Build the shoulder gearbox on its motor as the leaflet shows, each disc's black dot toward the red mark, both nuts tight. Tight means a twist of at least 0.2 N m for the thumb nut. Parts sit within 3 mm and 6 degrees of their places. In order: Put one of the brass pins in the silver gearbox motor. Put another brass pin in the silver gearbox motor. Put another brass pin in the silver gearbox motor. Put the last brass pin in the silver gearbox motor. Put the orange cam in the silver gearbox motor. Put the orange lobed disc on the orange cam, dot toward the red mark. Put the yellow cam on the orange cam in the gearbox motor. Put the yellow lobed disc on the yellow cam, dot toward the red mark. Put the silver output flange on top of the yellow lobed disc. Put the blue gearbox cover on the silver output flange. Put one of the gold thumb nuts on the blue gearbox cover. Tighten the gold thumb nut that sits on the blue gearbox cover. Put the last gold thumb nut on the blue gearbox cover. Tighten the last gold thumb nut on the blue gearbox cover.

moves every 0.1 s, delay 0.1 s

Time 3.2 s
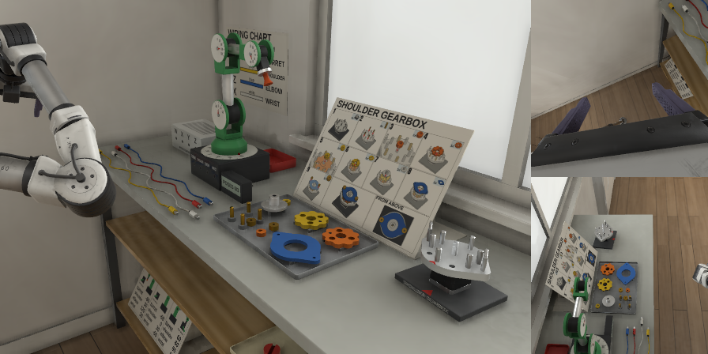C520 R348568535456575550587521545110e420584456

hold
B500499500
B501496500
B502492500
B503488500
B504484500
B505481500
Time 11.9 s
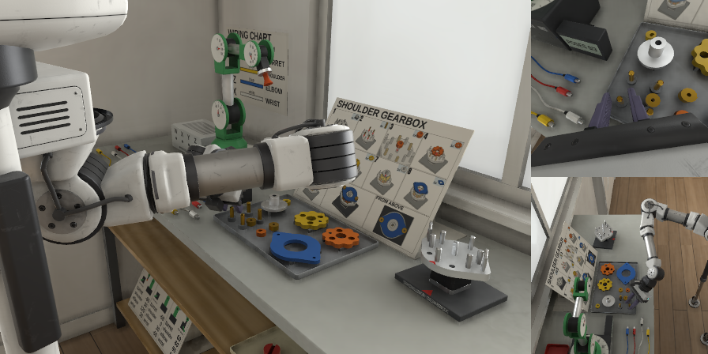C520 R480627525525573564593500464030e523558422

hold
hold
hold
hold
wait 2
R500490500
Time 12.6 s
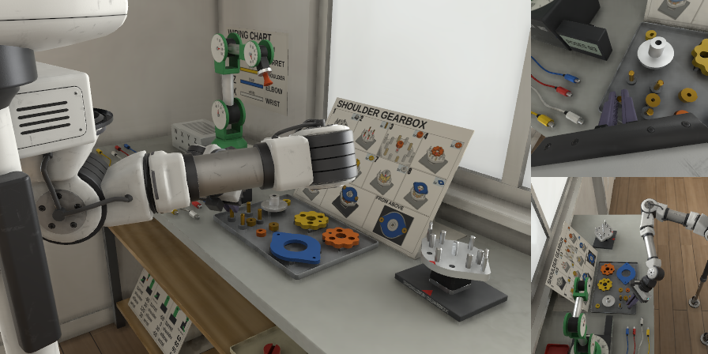C520 R480627525525573564593500464009e523558422

R501479499
R506465495500501500500
R514458489500503500500
R527463480500506500500e501472466
R539475471500509500500e501479457
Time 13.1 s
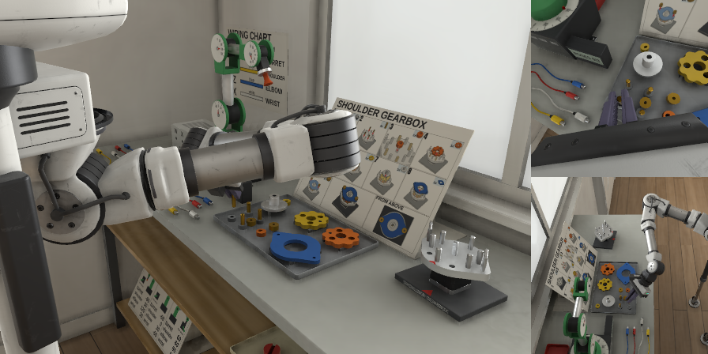C520 R482615523526573564593500463009e523550417

R549486464500512500500e501487449
R554492460500513500500e499491445
R557494458500513500500e495493445
R558495456500513500500e492494445
R558495456500514500500e489493448
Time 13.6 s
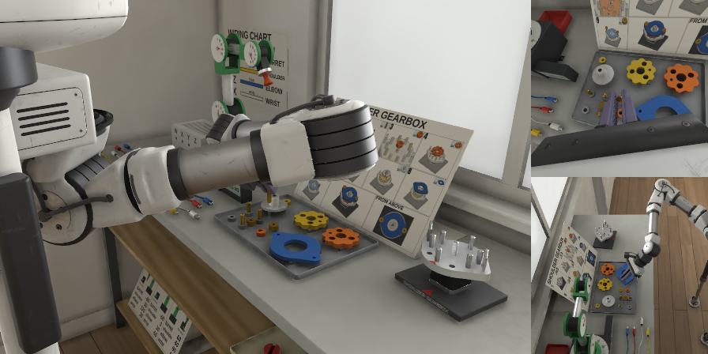C520 R506607505538573558584500446009e522543392

R558495456500514500500e487495452
R558494456500514500500e485496456
R557494456500514500500e485497460
R557494456500514499500e484495465
R557494456500513499500e484496469
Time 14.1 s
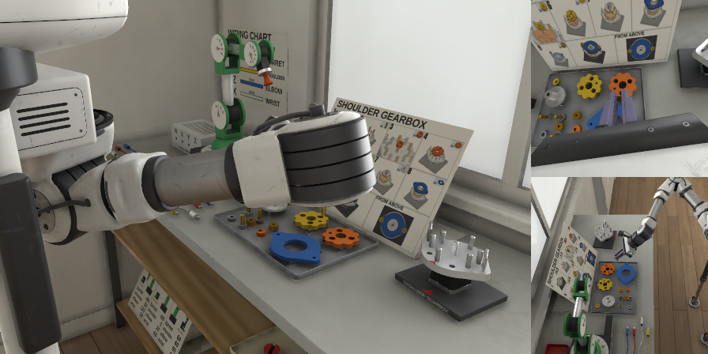C520 R535604483550573547568500427009e515540368

R557494456500513500500e485497473
R557494456500513500500e487498478
R555494457500514500500e489497482
R552495459500513499500
R543497466500511499500
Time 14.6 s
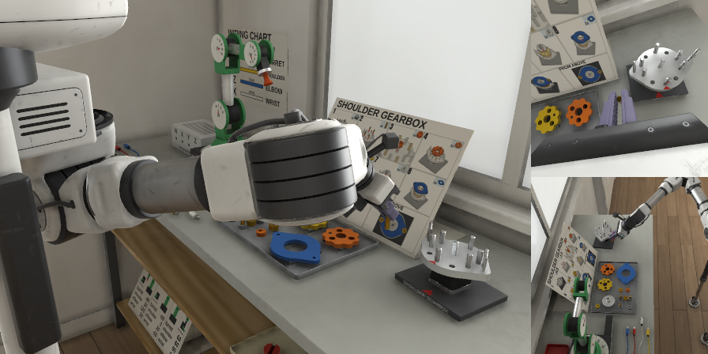C520 R563601462559573535550500413009e508539355

R532501474500508500500
R520508484500505500500
R510514492
R503512497
R501505499
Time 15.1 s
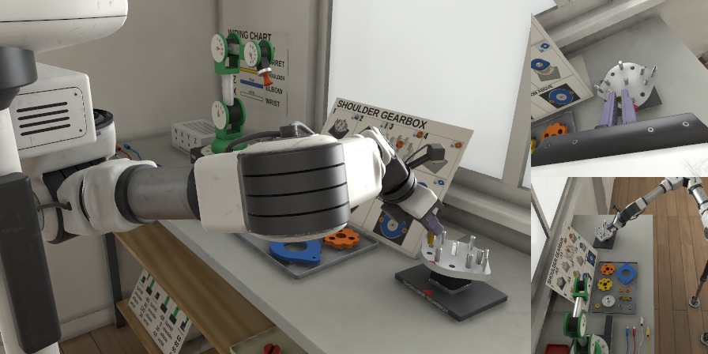C520 R578603450563572527539500408009e507542352

hold
hold
R500501502
R500502503
R501504504
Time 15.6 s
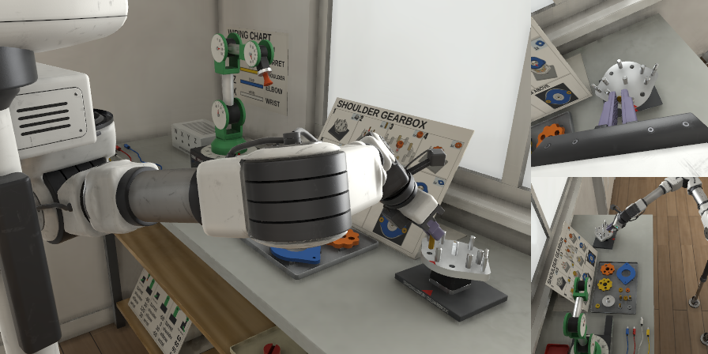C520 R578605450563572527539500408009e507543352

R501504504
R501504504
R501504504
R500504504
R500505502
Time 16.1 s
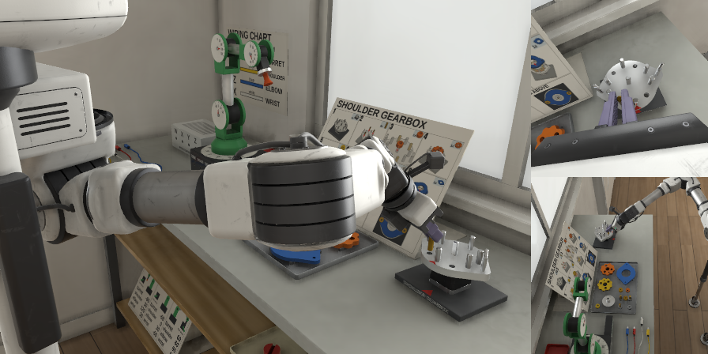C520 R579607452564572527539500408009e509544354

R500506500
R500506499e501500502
R500506500
R500506500
R500505500
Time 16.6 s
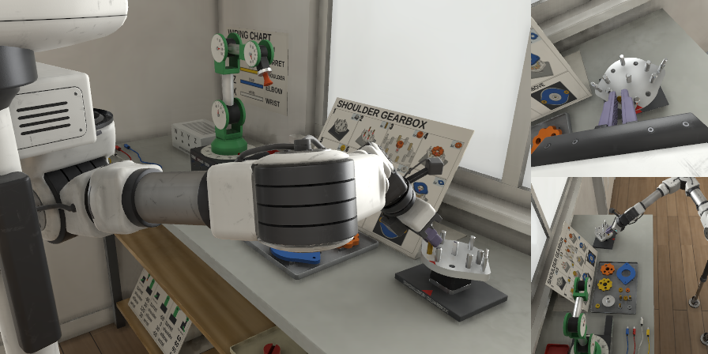C520 R579610452564572527539500408009e510545354

hold
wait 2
R500500500500500500515
R500499500500500500507
hold
hold
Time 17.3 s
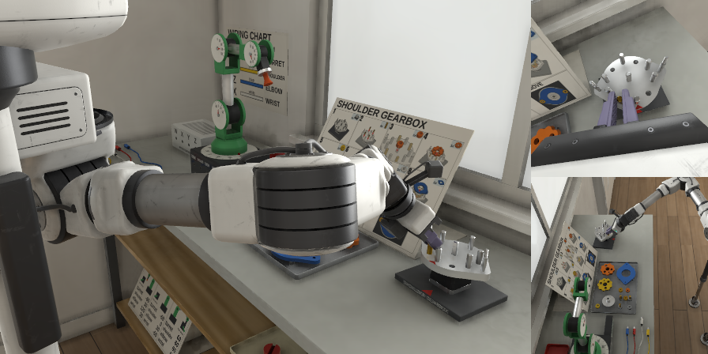C520 R579611452563572527539500408011e510546354

hold
hold
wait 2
R499493501
R496487502
R488488504500499500500
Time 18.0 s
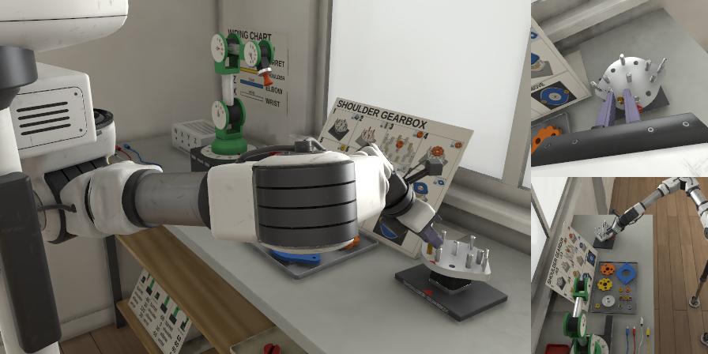C520 R578609453564572527539500408016e510546354

R477495506500497500514
R462502511500494500500
R449505515500492500500e496497496
R439507519499491500500
R436508520499490501500
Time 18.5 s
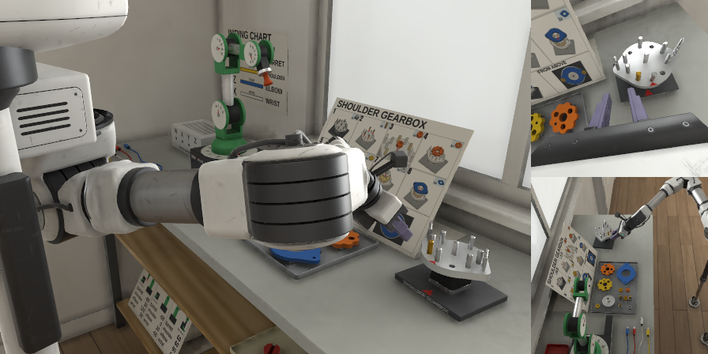C520 R564608457562572532546500411030e508543352

R434508523500490501500e505503507
R435508526500490501500e510504514
R436508530500490500500e516506524
R439508534500490500500e520507535
R441508538500489500500e522508546
